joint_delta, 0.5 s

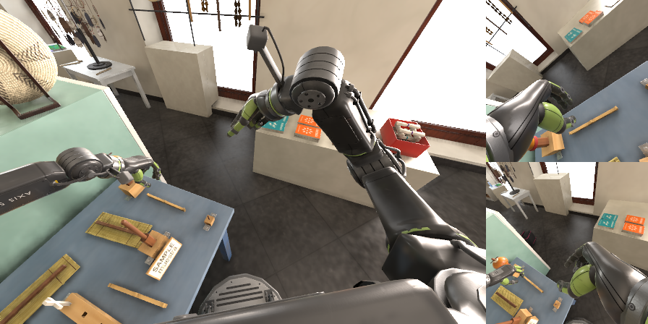R joints 68 29 -38 125 59 -101 104, 444 -33 1172, 3 68 -73, 95 -25 -19, 19, tips 15 23 124, 15 71 125, 6 43 74, -10 40 66, -22 39 60. L joints 88 68 -103 108 -106 40 -163, 492 271 935, 1 0 -100, -87 50 -1, 21, tips 15 -28 125, 24 -65 125, 6 -65 125, -10 -40 66, -22 -39 60. Torso joints 452. Base. Head -8 48. Camera 102 -10 1419, 66 -10 -74, -14 -99 0

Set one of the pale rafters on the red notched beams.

Rt500500500i500500500m500500500r500500500l500500500 L389459479430406390536502t500500500i499499500m500500500r500500499l500500500 B500500500
